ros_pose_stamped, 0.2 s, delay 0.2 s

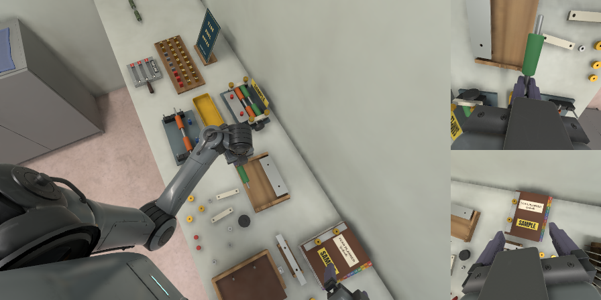R 330 -300 202, 57 0 -82, 0 -100 0, 94. L 426 177 119, 0 0 -100, -90 43 -1, 11. Base. Head 42 69. Camera 202 37 902, 27 24 -93, 66 -75 0
right_pose: {position: {x: 0.3300, y: -0.3000, z: 0.2016}, orientation: {x: 0.954, y: 0.000, z: 0.300, w: 0.001}}
right_gripper: {position: 0.0940}
left_pose: {position: {x: 0.4263, y: 0.1774, z: 0.1191}, orientation: {x: -0.532, y: 0.847, z: -0.003, w: 0.001}}
left_gripper: {position: 0.0111}
base: {forward: 0.0000, left: 0.0000, turn_left: 0.000}
head: {pan: 0.725, tilt: 1.200}

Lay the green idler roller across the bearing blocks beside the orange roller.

right_pose: {position: {x: 0.3303, y: -0.3000, z: 0.2018}, orientation: {x: 0.954, y: 0.000, z: 0.300, w: 0.001}}
left_pose: {position: {x: 0.4039, y: 0.2831, z: 0.1192}, orientation: {x: -0.532, y: 0.847, z: -0.001, w: 0.002}}
left_gripper: {position: 0.0002}
